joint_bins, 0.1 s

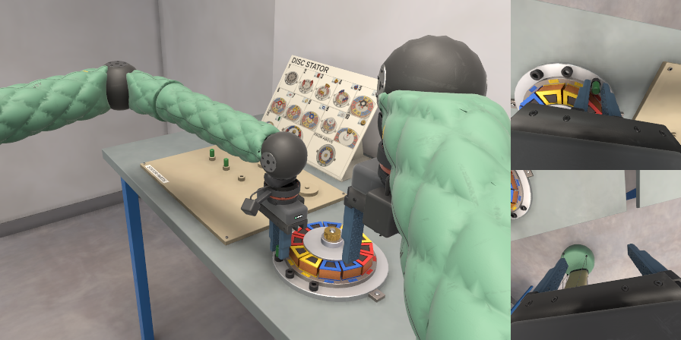R joints 108 75 -85 121 -74 107 -132, 586 -430 1124, 0 0 -100, 0 -100 0, 110. L joints 92 23 -94 102 90 -86 -105, 725 -67 890, 0 0 -100, 6 100 0, 21. Torso joints 577. Camera 245 -657 1437, 52 73 -44, 82 -57 2

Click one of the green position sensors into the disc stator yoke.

128 128 128 128 128 128 128 255 128 128 128 128 128 128 128 64 128
